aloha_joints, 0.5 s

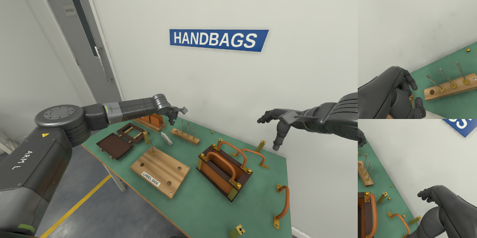R joints 119 80 -98 131 -112 72 -126, 423 -307 1103, 17 0 -99, 99 0 17, 96, tips 15 -12 123, 21 106 124, 4 106 125, -13 107 122, -28 104 102. L joints 94 22 -100 74 63 -50 51, 645 55 963, 9 -3 -100, -96 26 -9, 8, tips 18 -31 107, 18 -63 107, 7 -43 74, -10 -40 66, -21 -39 59. Torso joints 304. Base. Camera 96 2 1409, 79 4 -61, 4 -100 0
[1.640, 0.381, -1.750, 1.300, 1.094, -0.871, 0.890, 0.08, 0.018, -0.031, 0.107, 0.018, -0.063, 0.107, 0.007, -0.043, 0.074, -0.010, -0.040, 0.066, -0.021, -0.039, 0.059, 2.068, 1.399, -1.705, 2.286, -1.947, 1.252, -2.191, 1.00, 0.015, -0.012, 0.123, 0.021, 0.106, 0.124, 0.004, 0.106, 0.125, -0.013, 0.107, 0.122, -0.028, 0.104, 0.102, 0.304, 0.000, 0.000, 0.000]

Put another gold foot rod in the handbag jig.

[1.589, 0.157, -1.714, 0.938, 1.175, -0.823, 0.729, 0.08, 0.018, -0.031, 0.107, 0.018, -0.063, 0.107, 0.006, -0.043, 0.074, -0.010, -0.040, 0.066, -0.021, -0.039, 0.059, 2.070, 1.398, -1.704, 2.289, -1.946, 1.255, -2.188, 1.00, 0.015, -0.012, 0.123, 0.021, 0.106, 0.124, 0.004, 0.106, 0.125, -0.013, 0.107, 0.122, -0.028, 0.104, 0.102, 0.305, 0.000, 0.000, 0.000]
